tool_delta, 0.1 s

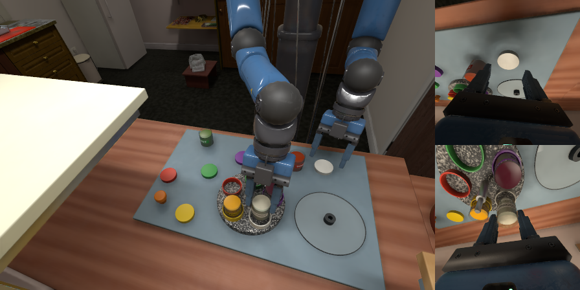R 54 441 245, -13 94 -32, 92 0 -40, 43. L 261 490 400, -20 94 -28, 81 0 -59, 68. Base. Camera 553, -7 72 70, 99 10 0

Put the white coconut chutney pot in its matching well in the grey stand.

R502499505500500500494 L502500505 B500500500
